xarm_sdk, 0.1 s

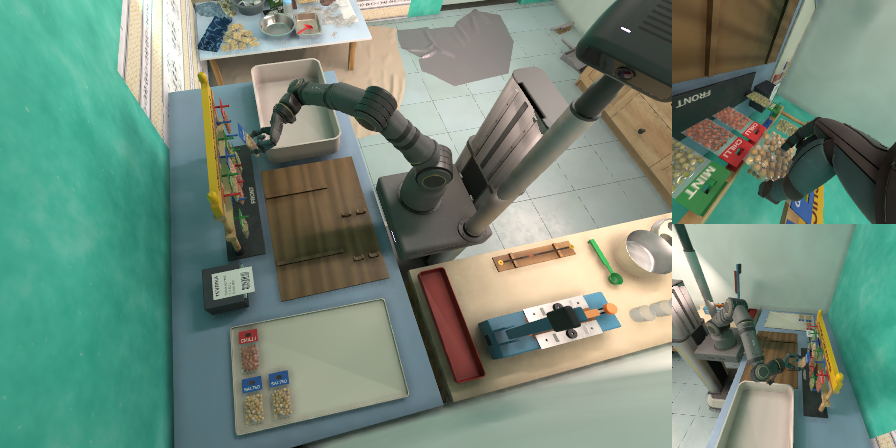R 561 -208 199, 95 4 -31, -3 100 5, 32, tips 12 8 104, 12 67 105, 5 37 58. Base. Camera 489 485 1001, -13 -42 -90, -97 23 3
arm.set_servo_cartesian([560.6, -208.3, 199.1, 171.8, 71.5, 173.7])
arm.set_gripper_position(332)
arm.move_thumb(12.4, 7.7, 104.4)
arm.move_index(12.3, 67.1, 105.3)
arm.move_middle(5.3, 36.6, 58.4)
base.move(0.0, 0.0, 0.0)

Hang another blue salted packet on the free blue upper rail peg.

arm.set_servo_cartesian([571.6, -244.2, 207.6, 176.0, 79.7, 177.8])
arm.set_gripper_position(174)
arm.move_thumb(12.5, 11.5, 104.3)
arm.move_index(12.5, 63.8, 105.2)
arm.move_middle(5.3, 36.6, 58.3)
